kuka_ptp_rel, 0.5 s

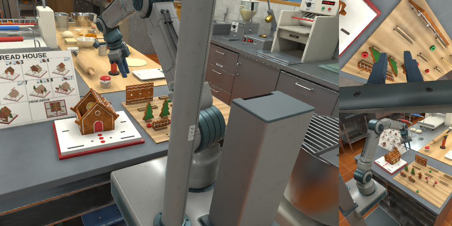R joints -11 33 -6 84 -17 68 -36, 619 -6 210, -2 -33 -94, 76 -62 20, 26. Torso joints 572. Base. Camera -429 406 603, 75 -47 -46, -50 -86 8

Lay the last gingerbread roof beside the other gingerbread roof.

PTP_REL {A1 14.55, A2 5.37, A3 7.12, A4 -7.57, A5 5.29, A6 -1.35, A7 -30.17}
